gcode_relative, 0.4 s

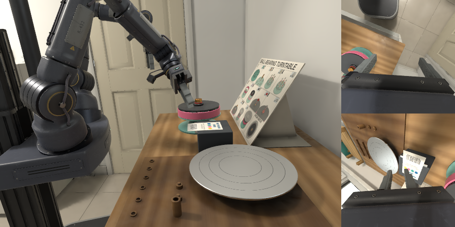R 472 -171 161, 20 -63 -75, 17 78 -60, 30. L 402 263 267, 0 0 -100, 0 100 0, 110. Base. Camera 282 -843 329, 17 95 -28, 98 -20 -8

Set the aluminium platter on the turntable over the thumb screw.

T1 G91 G1 X-16.3 Y-35.8 Z-19.1 A-9.4 B3.1 C13.1 S30.3
